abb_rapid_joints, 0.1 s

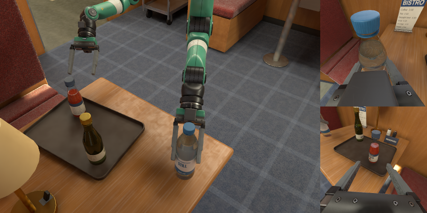R joints 0 -13 106 -138 48 -51, 372 -81 118, 71 49 -51, 57 -82 0, 80. L joints 29 6 81 0 -30 0, 441 448 95, 74 42 -53, 49 -87 0, 59. Torso joints 554. Base. Camera 817 662 704, -56 -46 -69, -62 78 -1
T_ROB_R: MoveAbsJ [0.4,-13.1,106.1,-137.5,47.6,-51.4], vmax, fine, tool0;
T_ROB_R: g_MoveTo 80.0;
T_ROB_L: MoveAbsJ [29.3,6.5,81.1,-0.2,-29.9,0.3], vmax, fine, tool0;
T_ROB_L: g_MoveTo 59.0;
Set_torso [554.4];
Set_base [0.0,0.0,0.0];

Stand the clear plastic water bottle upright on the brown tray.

T_ROB_L: MoveAbsJ [29.3,6.5,81.3,-0.1,-30.1,0.1], vmax, fine, tool0;
T_ROB_L: g_MoveTo 53.3;
Set_base [0.0,0.1,0.0];
